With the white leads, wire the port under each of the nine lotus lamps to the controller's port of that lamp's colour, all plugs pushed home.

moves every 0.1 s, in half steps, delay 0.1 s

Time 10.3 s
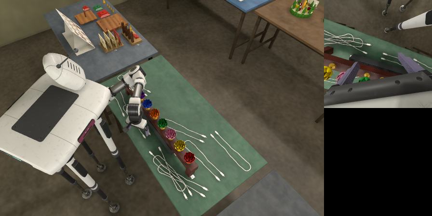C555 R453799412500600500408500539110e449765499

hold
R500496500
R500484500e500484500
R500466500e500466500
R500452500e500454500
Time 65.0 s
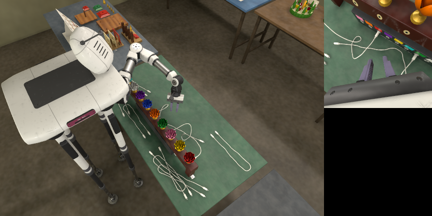C555 R510830468495591458401500511028e446758547

R537498466500464500500
R537500466500462500500
R537502466498462499500
R537504466499462497500
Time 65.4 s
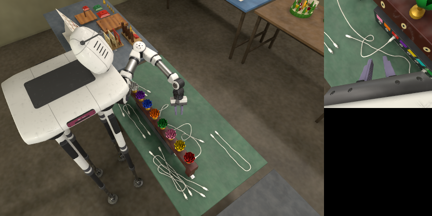C555 R518829461505591458401499487028e451754545

R536506465498462499500
R537508463495462497500
R537510466491464495500
R535512467490464494500
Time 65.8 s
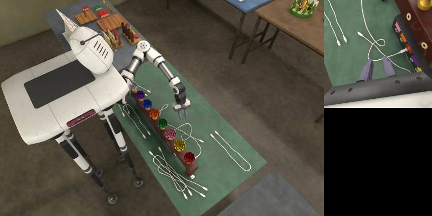C555 R527831453519590460410500457028e461749540

R535516467488464493500
R535518467487466490500
R534520468485466489500e523532497
R531524469485468487500e520568505
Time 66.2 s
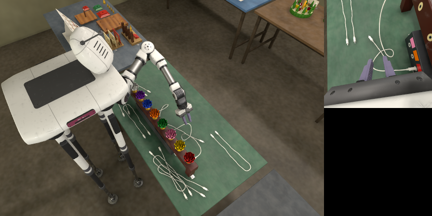C555 R534834447533585459422500438028e466748537

R534528468486470485500
R536532469486470483500
R535540471486474483500
R531548474489480487500
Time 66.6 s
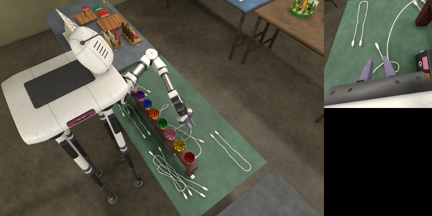C555 R541840440550577460438500422028e470768538

R523546479495490493500
R515538486
R508526493
R505518496
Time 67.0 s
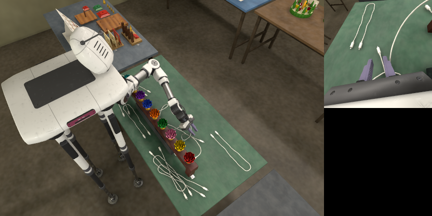C555 R546850435558571461445500417028e471787535

R504510497
R503506499
hold
hold
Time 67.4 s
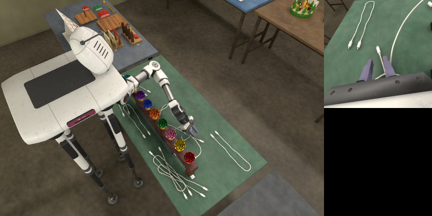C555 R547853434558571461445500417028e472789534

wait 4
R498500499
Re500498500
hold
hold
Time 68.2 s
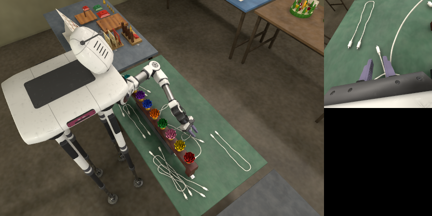C555 R546853434558571461444500417028e472789534

R505502496
R513506489
R523516479498500499500e522510480
R531522474498502499500e528514474
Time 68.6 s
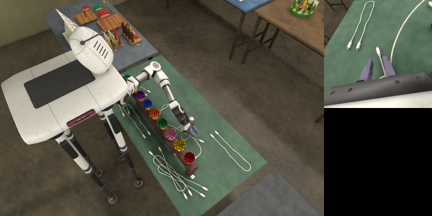C555 R548853433558571461444500417028e473790533

R531526474498504499500e526516474
R527526476
R520526484500502500500
R515522490
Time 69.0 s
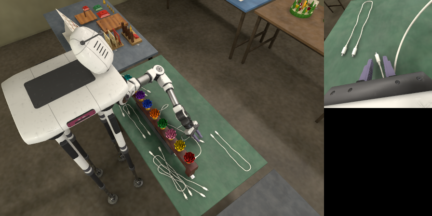C555 R555859427558571459443499418028e479793528

R511518492
R506514494
R504508497
R503504499
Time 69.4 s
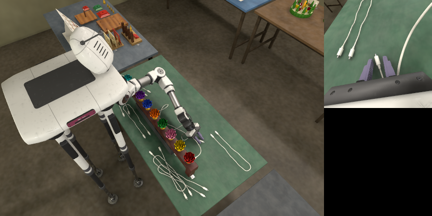C555 R557863426558571459443500418028e481796525

R503504499500500500472
hold
R500504500
hold
hold
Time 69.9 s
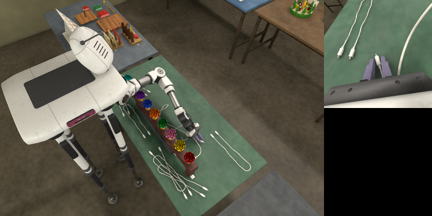C555 R557863426558571459443500418011e481796525

hold
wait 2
R498494499
R498484499501502503500
R497470498506508506500
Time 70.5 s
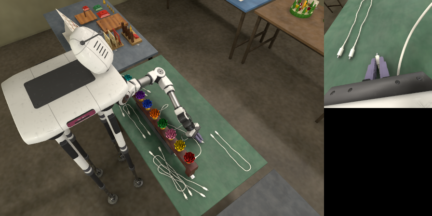C555 R557862426558571459443500418010e481796525

R494462499509514508500e530412496
R489458499514518512500e535390487
R487458499515524513500e531382481
R483456502515530511500
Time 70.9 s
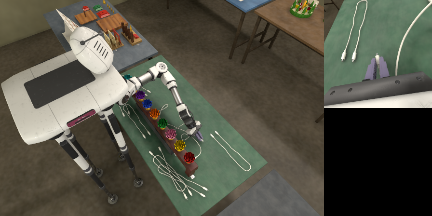C555 R555855426550576459436501424010e486780524

R478454506511532509500
R475454509506534506500
R471456511503536504500
R469462515501538503500
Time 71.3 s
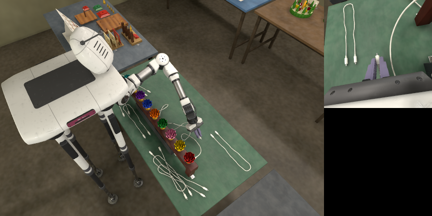C555 R551845427535583456420503441010e488758522

R467466514502538501500
R465472513502536501500
R464474514502536501500
R463476516501538503500
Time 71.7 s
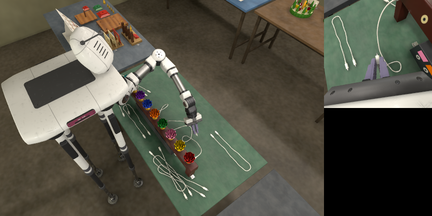C555 R544838430522583449407503464010e482755527

R463478516501538503500
R464482519498538503500
R464484519496538503500
R466486520495536502500
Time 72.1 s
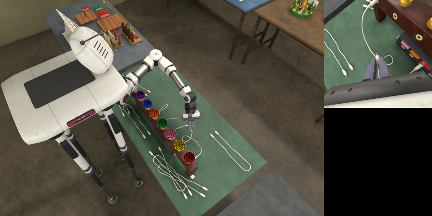C555 R536833434505584445400501491010e477762532

R465490517494536503500
R465492517495536504500
R463494516495536504500
R462496518495536504500
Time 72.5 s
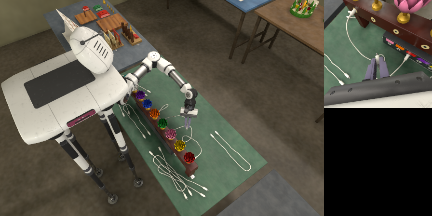C555 R528830438486581443402499522010e474769535

R460498519495536504500
R460500519495536504500
R460500519495536504500
R463502516494536503500
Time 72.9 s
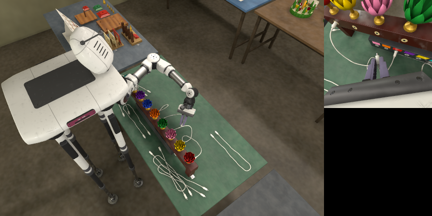C555 R520829441471578445410498544010e473773536

R466504515494536503500e508512493
R472504514491534504500e508510493
R473504512491532504500e508512493
R474506510494530503500
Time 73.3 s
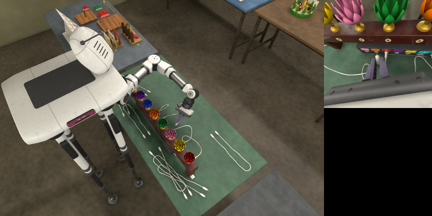C555 R513830444455574450425499566010e474776535

R475506507495528504500
R477508503496522503500
R478512502499516502500
R482512499501510503500
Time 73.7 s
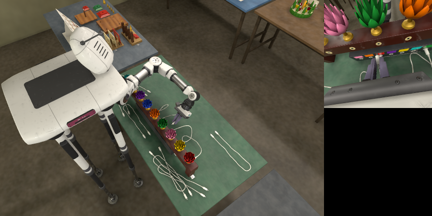C555 R507832446444571458441501580010e476779533

R488510498
R493506496500502500500
hold
hold
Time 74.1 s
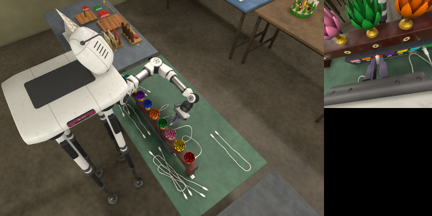C555 R504833446441571460444500583010e477779533

hold
R495500497
R490500494
R486498492501500498500
R486498492
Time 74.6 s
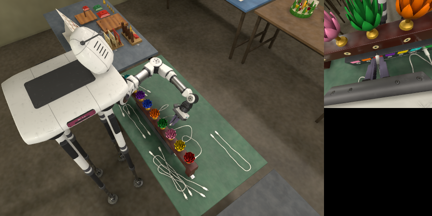C555 R503833445442571460444500583010e476779533

R487498490
R487500490
R488500493
R490500494
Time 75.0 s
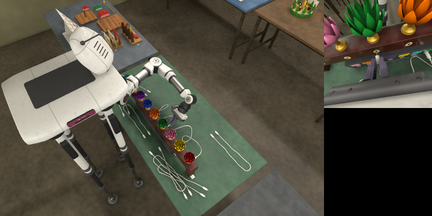C555 R500833443442571460444500583010e476779533

R488500493
R487500490
R485500489
R481500489
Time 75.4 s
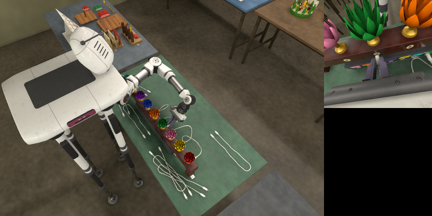C555 R499833442443572460443500582010e476779534

R476500486
R473500483
R470500481
R468500480
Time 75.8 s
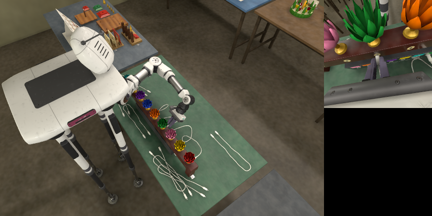C555 R498833441444573461443500582011e475779534

R473500483
hold
R484502491497502505500
R491502495
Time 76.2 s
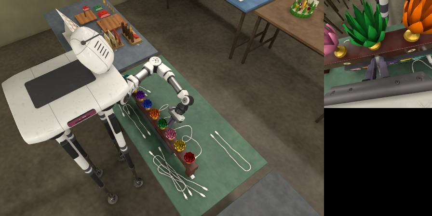C555 R496833440444573461443500582010e475779534

R498502499
R503502502
R505500503
R507500504
